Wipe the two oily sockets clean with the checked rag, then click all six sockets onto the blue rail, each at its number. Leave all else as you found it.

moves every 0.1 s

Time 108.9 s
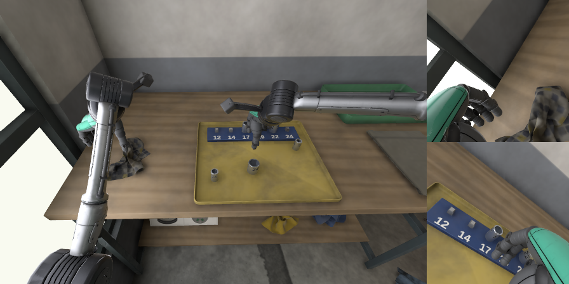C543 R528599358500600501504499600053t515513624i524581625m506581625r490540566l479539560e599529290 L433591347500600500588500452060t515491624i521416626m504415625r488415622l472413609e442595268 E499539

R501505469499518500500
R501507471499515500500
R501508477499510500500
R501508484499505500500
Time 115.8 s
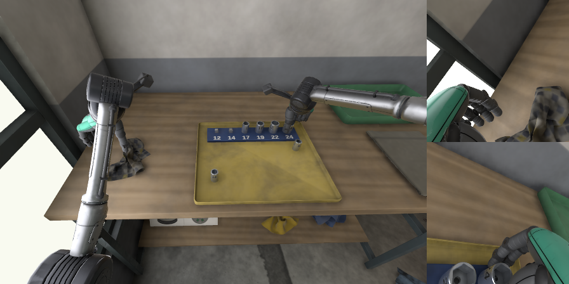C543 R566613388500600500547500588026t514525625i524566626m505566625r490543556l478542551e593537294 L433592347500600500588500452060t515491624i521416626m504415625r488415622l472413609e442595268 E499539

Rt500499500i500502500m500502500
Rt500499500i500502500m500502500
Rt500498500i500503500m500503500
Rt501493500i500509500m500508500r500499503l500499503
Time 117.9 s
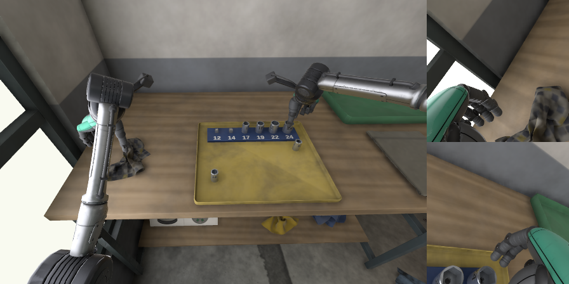C543 R566602385500600500545500589047t515516625i524578626m506578625r490540566l479540559e597531291 L433592347500600500588500452060t515491624i521416626m504415625r488415622l472413609e442595268 E499539

R503491465500490499500
R504502460500490499500
R503509464500492500500
R502509475500495501500
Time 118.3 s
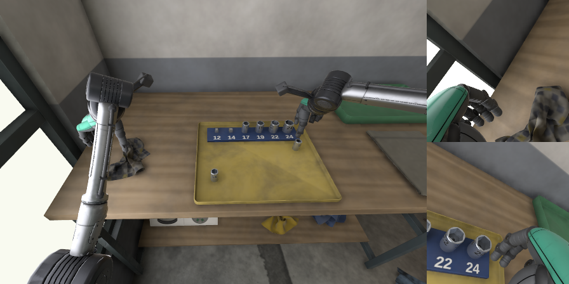C543 R568601371501600501532499595047t515516625i524578626m506578625r490540566l479540559e609530280 L433591347500600500588500452060t515491624i521416626m504415625r488415622l472413609e442595268 E499539

R501507486
R500504494499499500500
hold
hold
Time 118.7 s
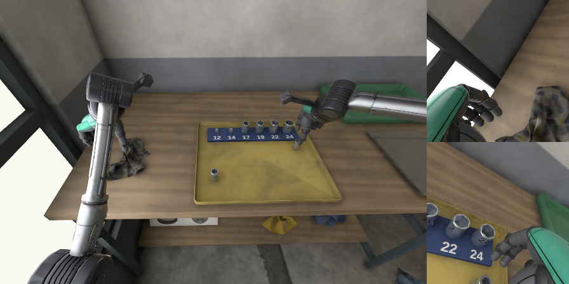C543 R568603367500600500530499595047t515516625i524578626m506578625r490540566l479540559e612531278 L433591347500600500588500452060t515491624i521416626m504415625r488415622l472413609e442595268 E499539

hold
R501502500500504500500t500506500i500493500m500495500
R501506500500507500500
R501513501500510501500t500506500i500493500m500495500
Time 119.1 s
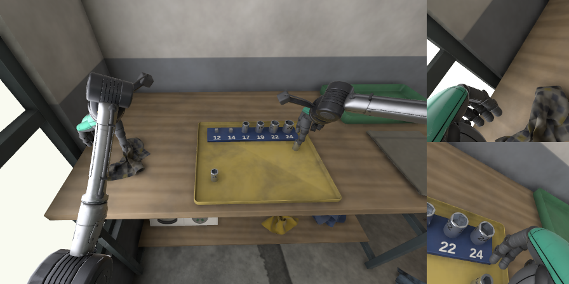C543 R568605367500600500537500593037t515521625i524572626m506574625r490540566l479540559e611531279 L433591347500600500588500452060t515491624i521416626m504415625r488415622l472413609e442595268 E499539

R502519501500511501500t500505500i500492500m500495500e493504508
R501520500500508500500t500505500i500493500m500495500e492504509
R501516500t500505500i500492500m500495500
R500510500500501500500t500506500i500492500m500495500
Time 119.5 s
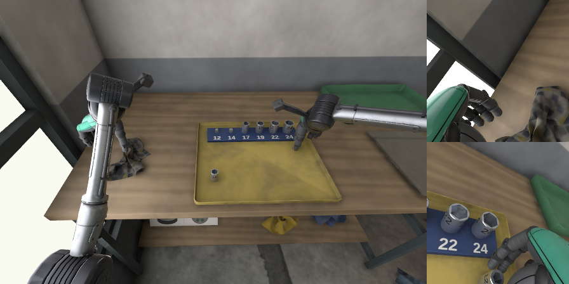C543 R569612367500600500545500589024t515526625i524563626m506568625r490540566l479540559e608533282 L433592347500600500588500452060t515491624i521416626m504415625r488415622l472413609e442595268 E499539

Rt500506500i500492500m500495500
Rt500506500i499492499m500495500
Rt500501500i499497499m500495500
Rm500495500
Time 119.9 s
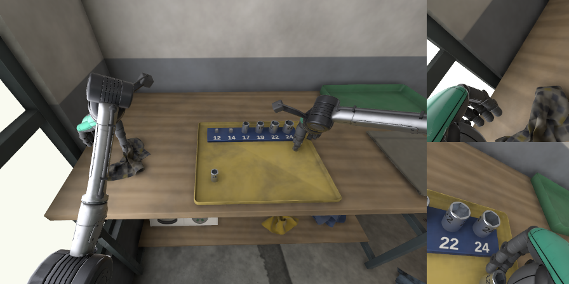C543 R568613367500600500546500589016t515529625i524558626m506563626r490540566l479540559e608534282 L433592347500600500588500452060t515491624i521416626m504415625r488415622l472413609e442595268 E499539

Rt500504499i499496499m500499500
Rt501515496i499492498m500497498r500501499l500500499
Rt502524492i498488496m499493496r500500497l500500497
Rt503526491i497487495m499490495
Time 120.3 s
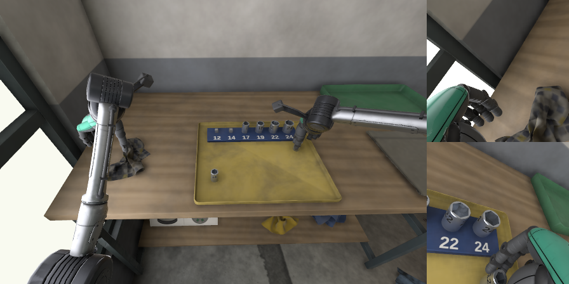C543 R568613367500600500545500589013t514532624i524557626m506562625r491540564l479540557e608534282 L433592347500600500588500452060t515491624i521416626m504415625r488415622l472413609e442595268 E499539

R500499500t503524492i497487495m499489495r500500497
R500493500t503519494i498489496m500491496r500500497l501500498
R500484500l501501498
R497474500r500500497l500501498
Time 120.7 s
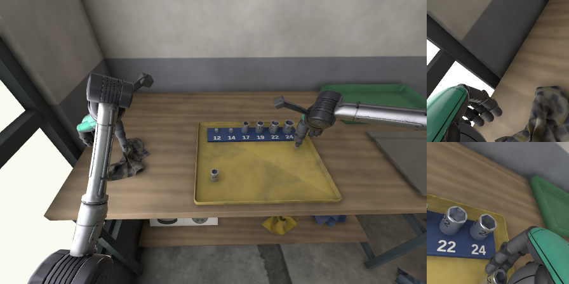C543 R569610367500600500545500589013t514532625i525556626m506562625r491540561l479540555e609533281 L433592347500600500588500452060t515491624i521416626m504415625r488415622l472413609e442595268 E499539

R491469502r499500497l500500498
R478473505500498500500t503522492i497488495m500489495l500500498
R465482509499497500500t504524491i496487495m499488495r500501498l500501498e482491518
R455490513499496500500t504527490i496486494m499487494l500501498e473493525
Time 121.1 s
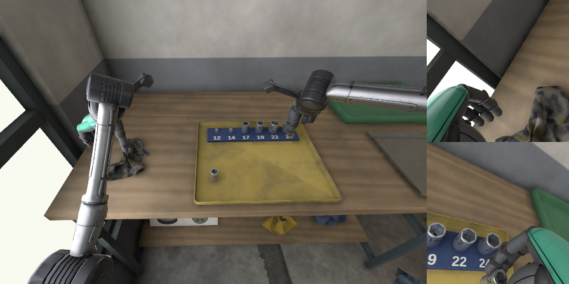C543 R558599370500600500543500590012t514532624i524556626m506562625r490540558l479541552e605529285 L433592347500600500588500452060t515491624i521416626m504415625r488415622l472413609e442595268 E499539

R449494514500496499500r500501499e468497527
R447496514500496500500t504526490r499501499l500501499e465500526
R447497514500496500500e463501524
R447497514501496500500e459501523
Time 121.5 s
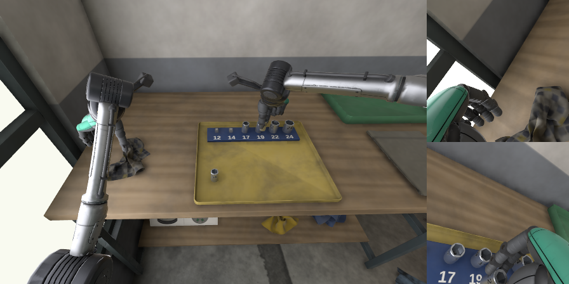C543 R538597375500600499538501592012t514532624i525556626m506562625r490541557l478542551e591529295 L433591347500600500588500452060t515491624i521416626m504415625r488415622l472413609e442595268 E499539

R446498514501496500500r500502499
R447496514501495500500
R448498514500496500500
R452500513500497501500e454505512
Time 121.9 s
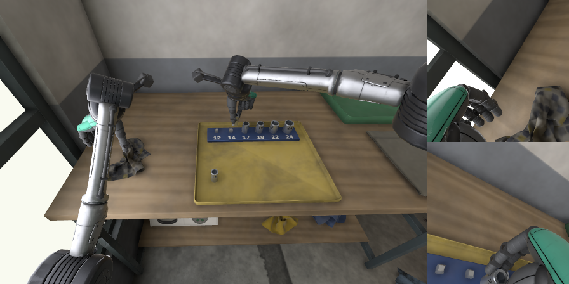C543 R513597382500600499532501595012t514532624i525556626m506562625r490543556l478542551e572531303 L433592347500600500588500452060t515491624i521416626m504415625r488415622l472413609e442595268 E499539

R457502512501497501500e458505508
R469504508e469505504
R481504505
R493502503
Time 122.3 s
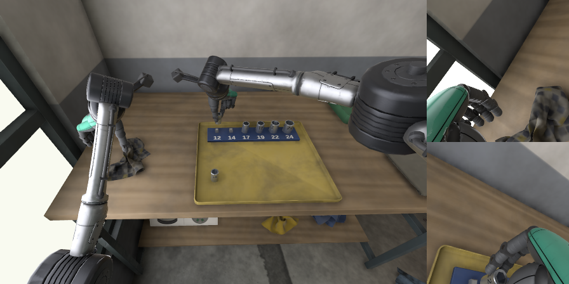C543 R501599385500600500530500595012t514532624i525556626m506562625r490543556l478542551e558533305 L433592347500600500588500452060t515491624i521416626m504415625r488415622l472413609e442595268 E499539

hold
hold
hold
R499504500500501500500
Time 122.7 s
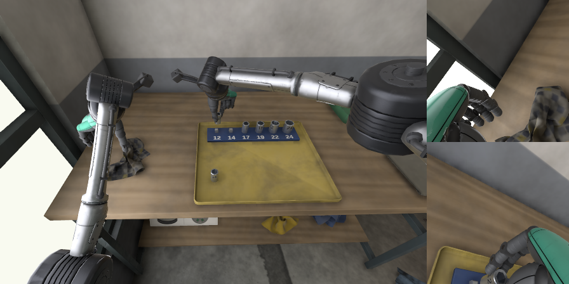C543 R501599385500600500530500595012t514532624i525556626m506562625r490543556l478542551e557533305 L433592347500600500588500452060t515491624i521416626m504415625r488415622l472413609e442595268 E499539

R499509501500502500500
R499516502500503500500
R500519502500503500500
R499518502
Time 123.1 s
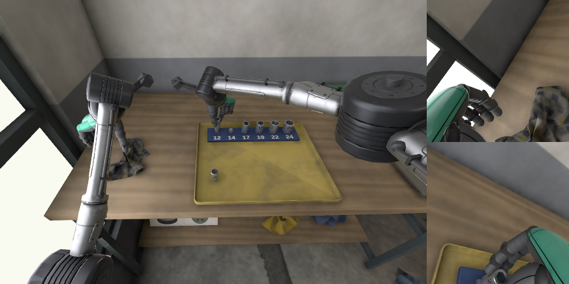C543 R501606386500600500534500594012t514532624i525556626m506562625r490543556l478542551e554537305 L433592347500600500588500452060t515491624i521416626m504415625r488415622l472413609e442595268 E499539

R500514501
R500509500
R501506499
hold
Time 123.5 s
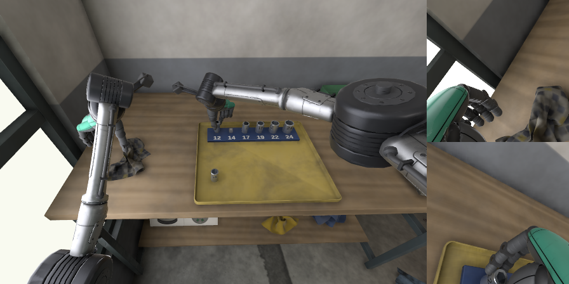C543 R501609387500600501533500594012t514532624i525556626m506562625r490543556l478542551e553539305 L433592347500600500588500452060t515491624i521416626m504415625r488415622l472413609e442595268 E499539

hold
R500503500
hold
hold
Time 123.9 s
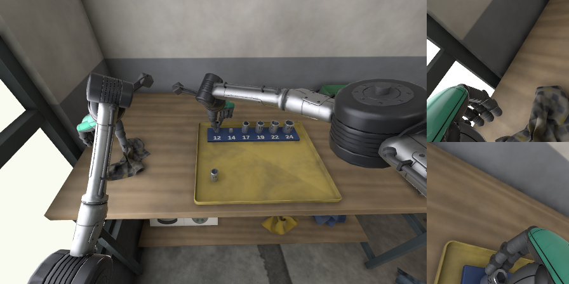C543 R501609387500600500534500594012t514532624i525556626m506562625r490543556l478542551e553539305 L433592347500600500588500452060t515491624i521416626m504415625r488415622l472413609e442595268 E499539

R501506500
R501509500
R501510499
R501511499
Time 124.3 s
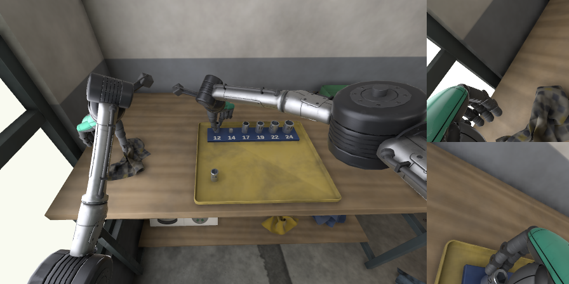C543 R501610387500600501534499594012t514532624i524556626m506562625r490543556l478542551e552540305 L433591347500600500588500452060t515491624i521416626m504415625r488415622l472413609e442595268 E499539

R501509500
R501504500
R501500500
R501497500
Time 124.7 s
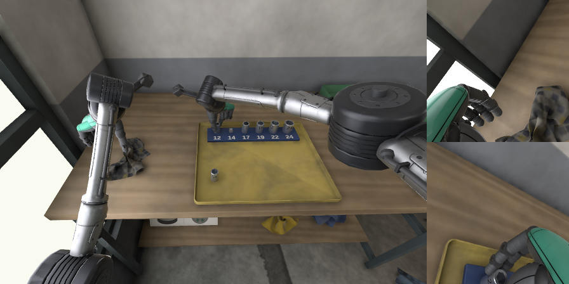C543 R501610386500600500533500594012t514532624i524556626m506562625r490543556l478542551e552540305 L433592347500600500588500452060t515491624i521416626m504415625r488415622l472413609e442595268 E499539

R501497500t505526490i496486494
hold
R501497499
hold
